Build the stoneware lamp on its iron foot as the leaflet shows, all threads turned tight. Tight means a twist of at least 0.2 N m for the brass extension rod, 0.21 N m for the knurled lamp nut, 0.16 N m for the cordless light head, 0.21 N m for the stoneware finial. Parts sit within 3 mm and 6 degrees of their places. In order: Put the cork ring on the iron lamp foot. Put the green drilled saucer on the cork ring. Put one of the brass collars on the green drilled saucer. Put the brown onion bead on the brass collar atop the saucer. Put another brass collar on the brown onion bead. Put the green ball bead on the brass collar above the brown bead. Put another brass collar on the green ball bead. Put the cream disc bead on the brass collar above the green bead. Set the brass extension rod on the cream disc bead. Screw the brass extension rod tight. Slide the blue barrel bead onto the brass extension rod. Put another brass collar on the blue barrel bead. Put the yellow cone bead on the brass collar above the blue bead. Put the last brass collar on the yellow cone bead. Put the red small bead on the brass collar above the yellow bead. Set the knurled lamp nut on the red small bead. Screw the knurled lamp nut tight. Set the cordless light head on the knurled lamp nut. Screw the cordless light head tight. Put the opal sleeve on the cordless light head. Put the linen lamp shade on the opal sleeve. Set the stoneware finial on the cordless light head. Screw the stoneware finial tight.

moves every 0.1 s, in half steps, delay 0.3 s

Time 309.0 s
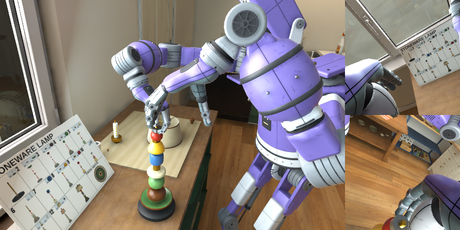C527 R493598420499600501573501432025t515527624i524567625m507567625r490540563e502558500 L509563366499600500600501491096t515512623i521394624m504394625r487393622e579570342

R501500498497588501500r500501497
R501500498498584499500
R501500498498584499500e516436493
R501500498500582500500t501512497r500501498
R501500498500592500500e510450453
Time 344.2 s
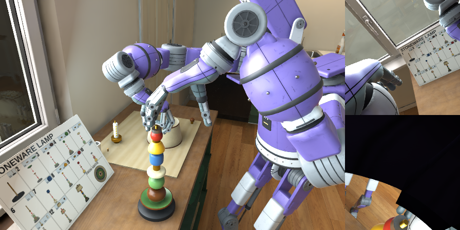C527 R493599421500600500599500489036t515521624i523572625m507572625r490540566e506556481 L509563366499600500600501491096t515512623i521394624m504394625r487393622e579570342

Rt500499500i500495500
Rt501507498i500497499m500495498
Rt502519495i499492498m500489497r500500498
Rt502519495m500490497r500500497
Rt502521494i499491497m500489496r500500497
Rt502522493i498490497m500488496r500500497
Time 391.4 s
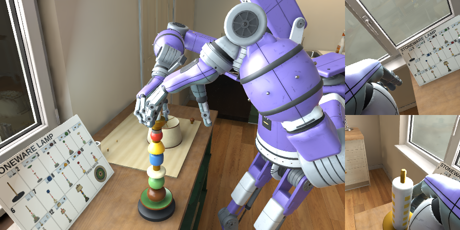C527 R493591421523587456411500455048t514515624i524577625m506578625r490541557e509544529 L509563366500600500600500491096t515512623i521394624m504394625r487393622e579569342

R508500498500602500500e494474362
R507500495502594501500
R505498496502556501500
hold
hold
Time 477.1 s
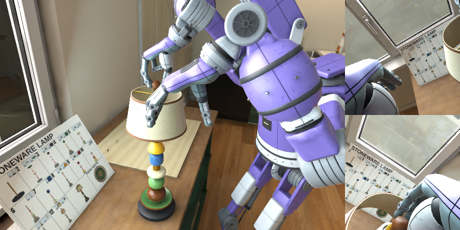C527 R493562420500600499407500536020t514528624i524563626m506564625r490542557e525510487 L509563366500600500600500491096t515512623i521394624m504394625r487393622e578570342

R498500499500492500500t500499500i500501500m500501500r500499500
R500500500501482498500t500499500i500501500r500499501
R500502500501444498500t500499500i500502500m500502500
R500502500501406498500t500498500i500503500m500503500e473514586
R502500501500390500500t500497500i500504500m500504500
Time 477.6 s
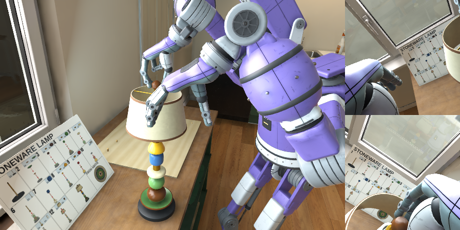C527 R493562420500600500405500532023t514526625i524564626m506565625r490542556e525510487 L509563366500600500600500491096t515512623i521394624m504394625r487393622e578570342

R502498501498388499500t500497500m500502500
R500502500498390499500t500499500i500503500r500499503e463560575
R500500500500388500500r500499505
R499498502500390500500t501501500i500501500r500498506
R499498502498392499500r500499505
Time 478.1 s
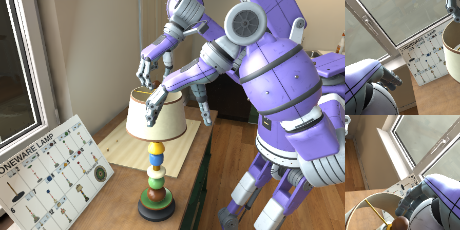C527 R494562420500600500416501446031t514523625i524568626m506569625r490542557e517517507 L509563366500600500600500491096t515512623i521394624m504394625r487393622e578570342

R499502502499388497500m500501500r500500504e469566482
R497502501499390497500
R498500499499386497500
R501502498501386498500r500500501e489528405
R501500498500386500500
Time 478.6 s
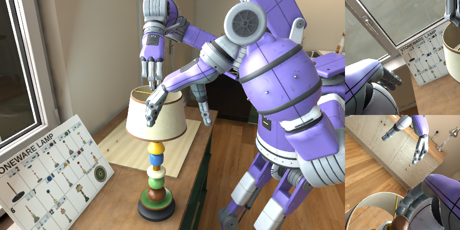C527 R494562421499600501503501400031t515524624i524570626m506569625r490540565e508535513 L509563366500600500600500491096t515512623i521394624m504394625r487393622e578570342

R501500498500392500500
R503500499501428498500
hold
R501500503503496499500
R501500503
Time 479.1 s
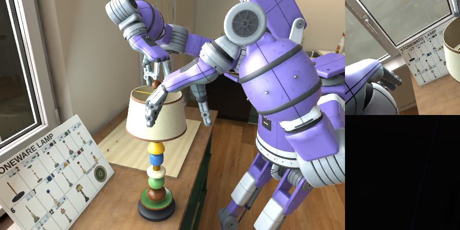C527 R493562420500600499586500450031t515524624i524570626m506570625r490541566e507541488 L509563366500600500600500491096t515512623i521394624m504394625r487393622e578570342

hold
hold
hold
Rt500505500i500494500m500496500
R500500500500502500500
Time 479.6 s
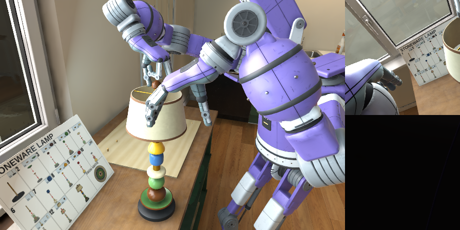C527 R494562420500600500589500454031t515524624i524570626m506570625r490541566e508541483 L509563366500600500600500491096t515512623i521394624m504394625r487393622e578570342

R500500500500504500500t500505500i500494500m500496500
R500500500500504500500t500500499i500494500m500495500
R500500500500508500500i499499499
R500500500500520500500t500505499i499497499m500499500e495498529
R497500501499556502500t501512497i499496498m500498498r500500498
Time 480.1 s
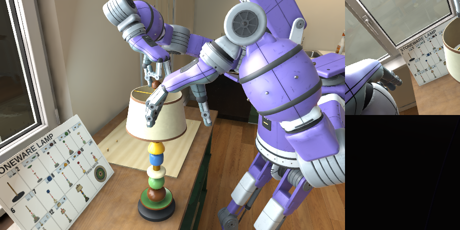C527 R494562420500600500588500453023t515527625i524565626m506566625r490541566e508541483 L509563366500600500600500491096t515512623i521394624m504394625r487393622e578570342

R499500502499592502500t502517496i499492498m500496497r500500497e486496607
R502500501498608499500m500495498r500500497
R501500498498614499500r500500497
R501500498498612499500i498491497m500494498r500500497e520460580
R501500498498610499500r500500497
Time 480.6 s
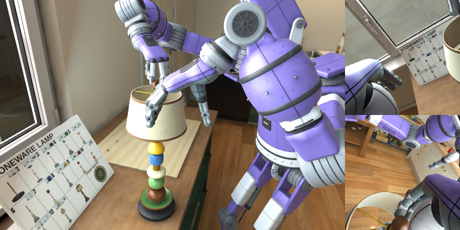C527 R493562420499600501553501415020t514529624i524564626m506565625r490541564e506541497 L509563366500600500600500491096t515512623i521394624m504394625r487393622e578570342

R501500498497610501500e534434530
R501500498499604502500t504514497m500495498r500501497 Le504496497
R501500498500608500500
R499500497500610500500
R499500497500612500500t504514496r500501498e538438423
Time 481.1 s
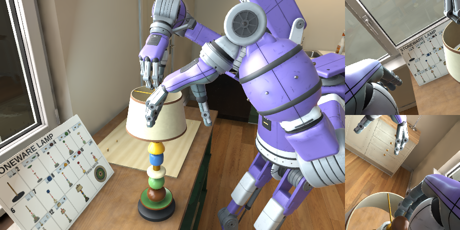C527 R494562420500600500453501412020t514529624i524564625m506564625r490541560e511529515 L509563366500600500600500491096t515512623i521394624m504394625r487393622e578570342

R499500497501612503500
R497500496501612503500e529474399
R498500499502608501500
R498500499502570501500
R499500497502528501500
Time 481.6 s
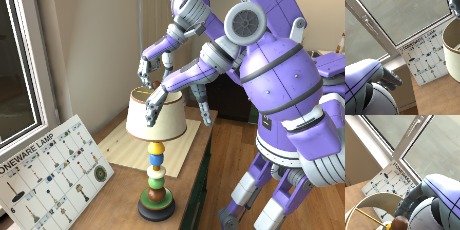C527 R494562420501600499400501495020t514529624i524564625m506564625r490542556e521512500 L509563366500600500600500491096t515512623i521394624m504394625r487393622e579569342

hold
hold
R499500497503498499500t504512497i499494498m500496498r500501500
R498500499503494499500t501505499i500498499m500499499r500501500
R498500499500490500500t500499500i500501500m500501500r500499500
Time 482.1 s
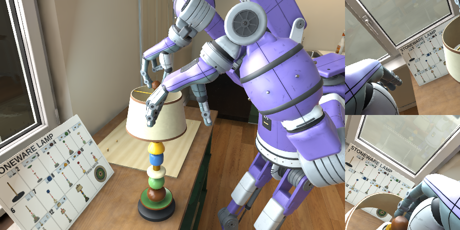C527 R494562420500600499407500537020t514528624i524563625m506564625r490542556e524511486 L509563366500600500600500491096t515512623i521394624m504394625r487393622e578569342

R498500499500480500500t500499500i500501500r500499500
R498500499500446500500t500499500i500502500m500502500
R501502498501408498500t500498500i500503500m500503500
R502500501501390498500t500498500i500503500m500503500
R501500503500388500500t500498499e466546591
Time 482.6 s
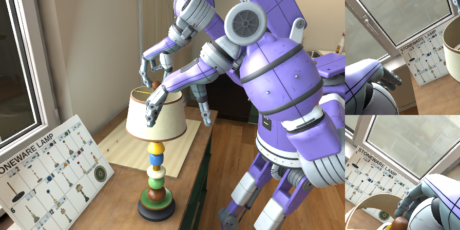C527 R493562420500600500403500524024t514526624i524565625m506565625r490542556e524511488 L509563366500600500600500491096t515512623i521394624m504394625r487393622e579569342

R501500503498388499500t500499500i500502500r500499503
R502500501498388499500t501500500r500499505
R500502500498392499500r500499507
R497500501498392499500r500499506e472562509
R499500502500392500500r500499504
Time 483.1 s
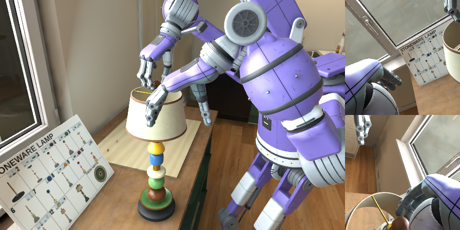C527 R494562420500600501429501429030t514524624i524568625m506569625r490541558e514522511 L509563366500600500600500491096t515512623i521394624m504394625r487393622e579569342

R500500500500386500500r500500503
R498500499499388497500
R498500499499388497500r500500501e491524406
R501500498501386498500
R503500499501394498500
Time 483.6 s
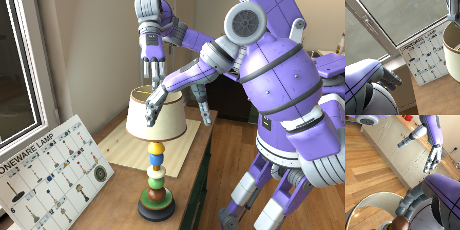C527 R494562420499600500524501403030t515524624i524569625m506569625r490540566e506538510 L509563366500600500600500491096t515512623i521394624m504394625r487393622e578569342

R503504499501430498500
hold
hold
hold
Rt500502500i500498500m500499500
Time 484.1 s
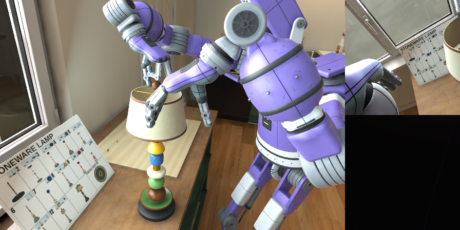C527 R493562420500600499589499454030t515524624i524569625m506569625r490540566e508542484 L509563366500600500600500491096t515512623i521394624m504394625r487393622e579569342

Rt500505500i500496500m500496500
R501498498500502500500i500496500
R502498501500506500500t500504500i500496500m500496500
R502500501500510500500t500499500i500495500m500496500
R500500500500520500500t501501500i499500500m500501500
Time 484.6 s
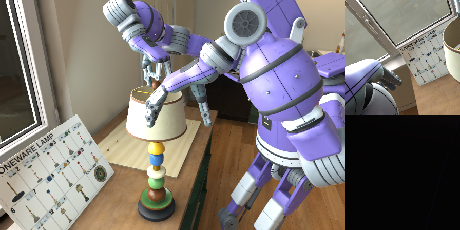C527 R493562420500600500589500454024t515527624i524566625m506566625r490540566e508542483 L509563366500600500600500491096t515512623i521394624m504394625r487393622e579569342

R500500500500556500500t502507498i499499499m500499499r500500499e485502567
R499500502500592500500t502514497i499497499m500496499r500500497
R501500503500608500500t502517496i499494498m500494498e496490610
R502500501498612499500t503514496i499493498r500500497
R503500499498610499500i499491497m500493497r500500497e521458582
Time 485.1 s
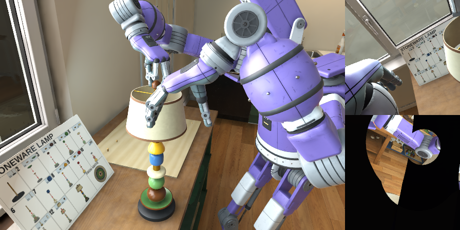C527 R494562420500600501570501428022t514528624i524565625m506565625r490540566e506542491 L509563366500600500600500491096t515512623i521394624m504394625r487393622e579569342

R501500498498610499500i499492498r500500497
R501500498499612502500t503514496r500500497
R503500499499614502500
R502500497499612502500r500501497e536426472
R500500496500610500500
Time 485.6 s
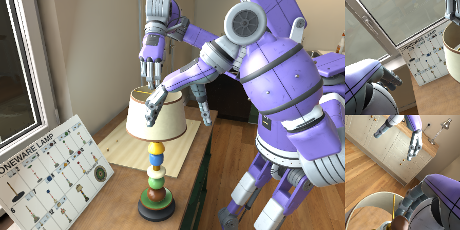C527 R493562420501600501473501404020t514529624i524564625m506564624r490540560e509534514 L509563366500600500600500491096t515512623i521394624m504394625r487393622e579569342

R499500497500614500500
R499500497501612503500t504514496r500501499e538448411
R499500497501612503500
R499500497502606501500e536476399
R499500497502566501500t505514496r499501499
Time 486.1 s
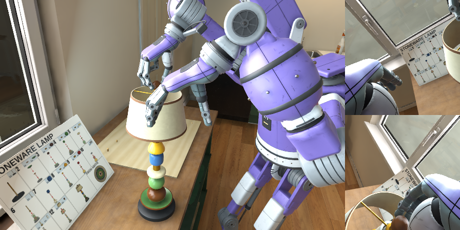C527 R494562420502600500403501476020t513529624i524564625m506564624r490541557e517516505 L509563366500600500600500491096t515512623i521394624m504394625r487393622e579569342

hold
R498498499502504501500
hold
hold
R499500497500498500500t503511498i499495499m500496499
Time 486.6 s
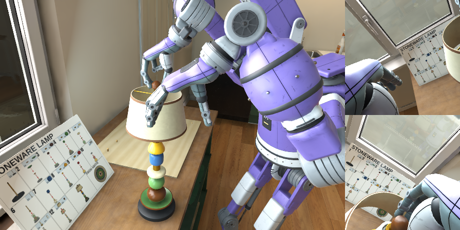C527 R494562420501600499407501536020t514529624i524564625m506564624r489543556e524511487 L509563366500600500600500491096t515512623i521394624m504394625r487393622e579569342

R499500497500496500500t501504500i500498500m500499500
R499500497500492500500t500499500i500501500m500501500
R499500497500480500500t500499500
R498500499500444500500t500498500i500502500m500502500
R498500499500408500500t500498500i500502500m500502500e473516581
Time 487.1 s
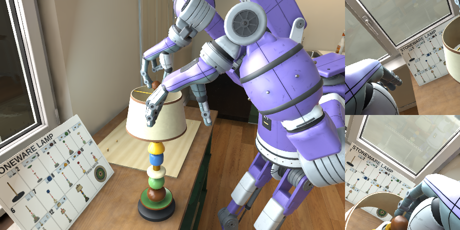C527 R494562420500600500406500534022t514528625i524565626m506564625r489543556e524511487 L509563366500600500600500491096t515512623i521394624m504394625r487393622e579569342

R501500503500392500500t500498500i500502500
R501500503500390500500t500498499
R500500500498388499500t501499500i500502500m500501500r500499504e465558579
R500500500498386499500m500501500r500499505
R499500502498392499500m500502500r501499505
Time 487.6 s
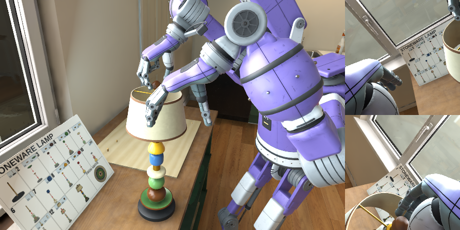C527 R494562420500600501406501465027t514525624i524567625m506567625r489543556e519515502 L509563366500600500600500491096t515512623i521394624m504394625r487393622e579569342

R497502501498394499500r501499505
R497502501498392499500r500499505
R499502502501388498500r500499504e475552454
R500500500501388498500
R501500498500388500500
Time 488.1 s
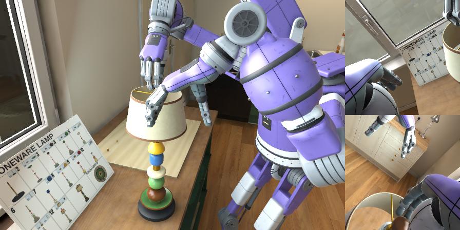C527 R494562420500600500483500401030t515524624i524569625m506569625r490541563e509532515 L509563366500600500600500491096t515512623i521394624m504394625r487393622e579569342

R501502498500386500500
R501502498501394498500e517492379
R503502499503430499500
R503498499503472499500
R501498503
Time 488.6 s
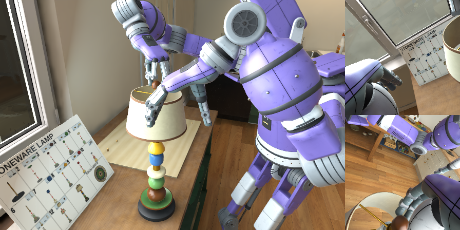C527 R493562420500600499577499437030t515524625i524569625m506569625r490540566e505542494 L509563366500600500600500491096t515512623i521394624m504394625r487393622e579569342

hold
hold
hold
hold
R501500498
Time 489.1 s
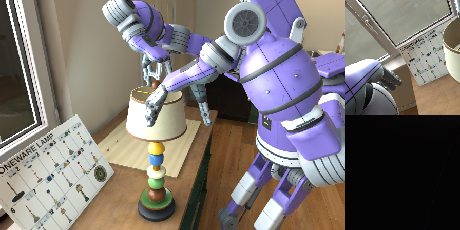C527 R494562421501600500589499455030t515524625i524569625m506569625r490540566e508541483 L509563366500600500600500491096t515512623i521394624m504394625r487393622e579569342

hold
R498500499
hold
hold
R502500501499502502500t500506500i500495500m500496500
hold
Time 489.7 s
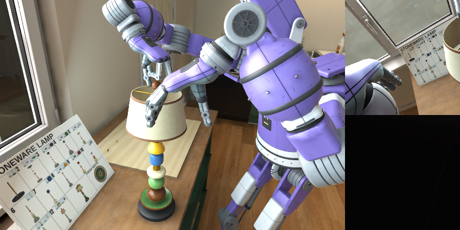C527 R493562420501600500589499455030t515524625i524569625m506569625r490540566e508541483 L509563366500600500600500491096t515512623i521394624m504394625r487393622e579569342

R500500500500504500500t500505500i500494500m500496500
R500500500501506498500t501500500i500494500m500496501
R500502500500510500500t500502499i499499499m500501500
R500502500500520500500t501508498i499497499m500498499
R497500501500556500500t502514497i499496499m500496498r500500497
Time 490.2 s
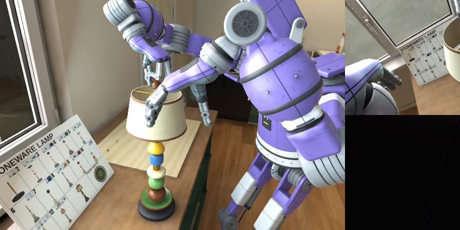C527 R494562420500600500588500452023t515527625i524564626m506566625r490540566e508541484 L509563366500600500600500491096t515512623i521394624m504394625r487393622e579569342

R498500499500592500500t503517496i499493498m500494498
R500500500500608500500r500500497e497490613
R503500499499612502500t502515496i498491498m499493498r500500497
R501500498497612501500i498491498e521456582
R501500498497612501500r500500497
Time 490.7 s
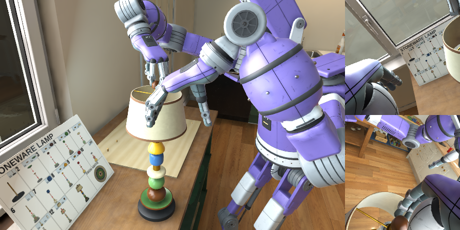C527 R493562420500600501553501415020t514529624i524564626m507565625r490540563e505542497 L509563366500600500600500491096t515512623i521394624m504394625r487393622e579569342

R501500498498608499500
R499502497498608499500r500501497
R499502497500610500500e535428469
R499500497500610500500
R499500497502610501500t504516495r500501498e537438429
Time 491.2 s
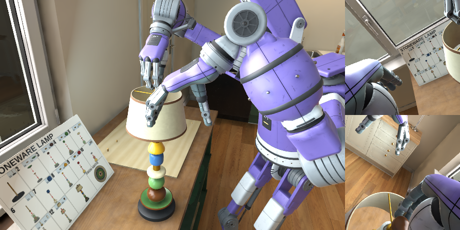C527 R494562420501600500454501411020t513529625i524564626m506564625r490540559e511530515 L509563366500600500600500491096t515512623i521394624m504394625r487393622e579569342

R499500497502612501500
R498502499502614501500e540460396
R498500499502610501500
R499500497502568501500
R499500497502526501500
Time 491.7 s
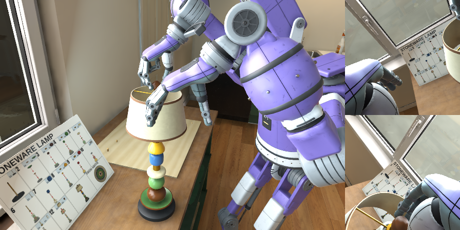C527 R494562420501600499400501495020t513529624i524563626m506564625r490542556e520513501 L509563366500600500600500491096t515512623i521394624m504394625r487393622e579569342

hold
hold
R498500499503498499500t504513497i499494498m500496498r500501500
R498500499501496498500t501505499i500498499m500498499
R498500499500492500500t500499500i500501500m500501500r500499500
